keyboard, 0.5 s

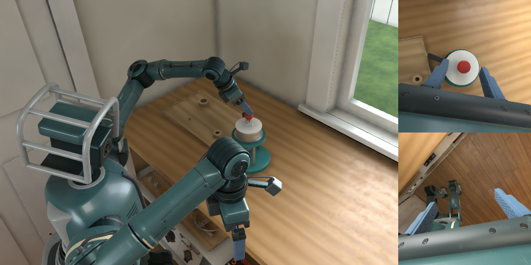R 17 687 516, 0 100 0, 21 0 -98, 110. L 108 823 1150, 51 85 12, 24 -1 -97, 60. Base. Camera 1079, -5 63 78, 100 7 0

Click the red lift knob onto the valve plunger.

L> a73 r33 s19
